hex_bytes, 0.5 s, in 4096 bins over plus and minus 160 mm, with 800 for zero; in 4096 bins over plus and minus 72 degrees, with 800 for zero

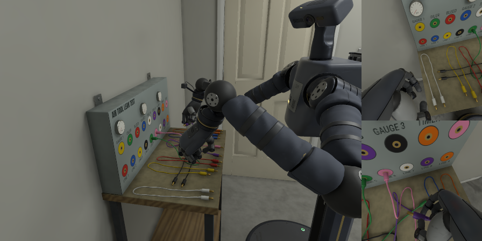R 21 422 1043, -4 76 -65, -58 51 63, 2, tips 17 34 106, 18 57 108, 6 45 62, -10 43 55, -22 42 50. L 43 330 575, 30 89 33, 95 -31 -3, 11, tips 17 -28 106, 18 -65 108, 7 -43 75, -10 -40 66, -22 -39 60. Base. Camera 1369, -2 35 94, 100 5 0

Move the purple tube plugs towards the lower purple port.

8A9B5D6F9759A87B6DFFF8018227E88007E77E8800800800800800800800800800800800800800800800E27800800800800800800800800800800800800800800800800800800
